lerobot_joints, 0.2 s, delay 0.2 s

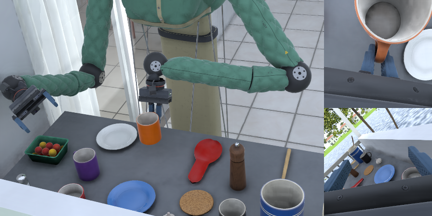R joints 21 2 -4 100 75 -68 148, 836 -36 278, 40 91 -7, 83 -40 -39, 110. L joints 17 46 -48 135 -158 98 70, 532 196 102, 38 7 -92, 18 -98 -1, 13. Torso joints 856. Camera 1706 1003 1154, -69 -45 -57, -48 87 -11
{"right_j1.pos": 21.1, "right_j2.pos": 2.3, "right_j3.pos": -3.8, "right_j4.pos": 99.8, "right_j5.pos": 74.9, "right_j6.pos": -67.8, "right_j7.pos": 148.0, "right_grip.pos": 100, "left_j1.pos": 17.5, "left_j2.pos": 45.5, "left_j3.pos": -47.8, "left_j4.pos": 135.1, "left_j5.pos": -157.6, "left_j6.pos": 98.4, "left_j7.pos": 70.2, "left_grip.pos": 12, "t1.pos": 856.3}

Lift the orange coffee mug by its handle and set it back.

{"right_j1.pos": 21.1, "right_j2.pos": 2.3, "right_j3.pos": -3.8, "right_j4.pos": 99.8, "right_j5.pos": 74.9, "right_j6.pos": -67.8, "right_j7.pos": 148.0, "right_grip.pos": 100, "left_j1.pos": 14.9, "left_j2.pos": 45.4, "left_j3.pos": -49.8, "left_j4.pos": 131.5, "left_j5.pos": -161.9, "left_j6.pos": 93.2, "left_j7.pos": 70.2, "left_grip.pos": 0, "t1.pos": 856.4}
